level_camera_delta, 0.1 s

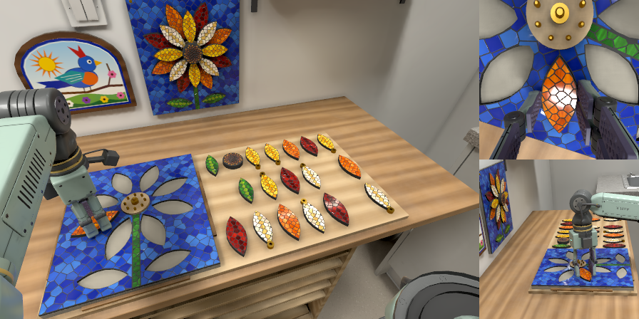R -300 436 324, -2 100 -1, 64 0 -77, 40. Base. Camera 485, 0 65 76, 100 -1 0

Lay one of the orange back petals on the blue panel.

R500500500500500500510 B500500500
